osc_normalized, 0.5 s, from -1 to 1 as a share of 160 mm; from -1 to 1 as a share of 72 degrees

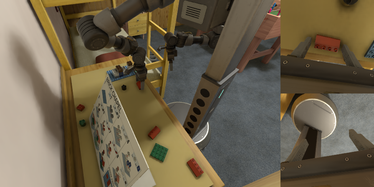R 231 16 21, -11 -14 -98, 67 -74 3, 110. L 207 351 34, 0 0 -100, 95 -32 0, 81. Base. Camera -339 788 665, 54 -43 -72, -64 -77 -1

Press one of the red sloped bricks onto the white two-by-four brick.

[0.000, 0.000, 0.000, 0.000, 0.000, 0.000, -1.00, 0.002, -0.001, -0.033, 0.000, 0.000, 0.000, 0.25, 0.000, 0.000, 0.000]
